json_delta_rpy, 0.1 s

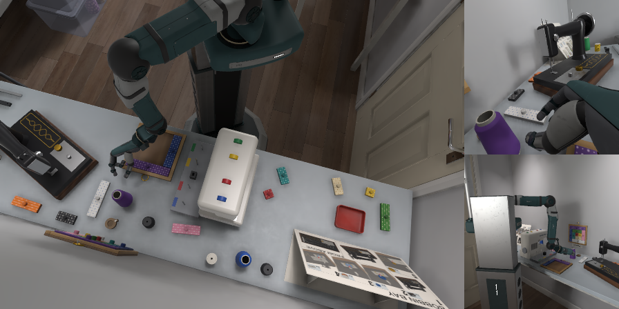R 272 -513 82, 71 -38 -60, -47 -88 0, 14, tips 15 26 124, 15 67 125, 7 43 74. Base. Camera 660 -258 1141, -30 15 -94, 32 95 5

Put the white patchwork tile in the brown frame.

{"arm": {"position": {"x": -0.2, "y": -0.9, "z": -0.1}}, "base": {"forward": 0.0, "left": 0.0, "turn_left": -0.1}}
